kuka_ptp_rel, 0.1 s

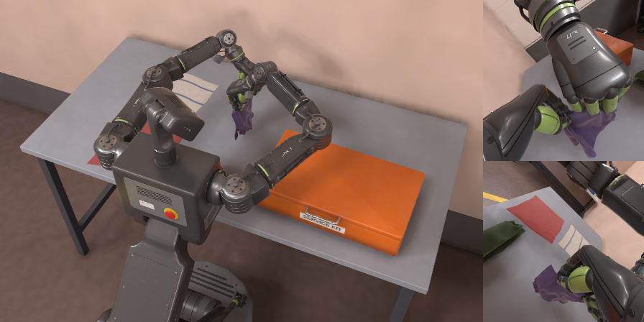R joints 102 31 -89 90 118 -65 -34, 476 -22 198, 5 0 -100, -1 100 0, 0, tips 14 40 125, 19 52 126, 4 49 126, -13 48 122, -28 49 109. L joints 97 5 -83 39 124 -84 -52, 565 -28 197, -14 -2 -99, 0 100 -2, 0, tips 16 -38 125, 23 -51 126, 5 -52 124, -13 -47 122, -28 -49 109. Torso joints 334. Base. Camera -876 -674 1562, 61 29 -74, 41 -91 -2

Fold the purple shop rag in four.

R: PTP_REL {A1 -0.01, A2 -1.16, A3 0.00, A4 -0.49, A5 -0.33, A6 0.29, A7 0.67}
L: PTP_REL {A1 -0.17, A2 1.47, A3 0.21, A4 1.53, A5 -0.13, A6 -0.07, A7 0.11}
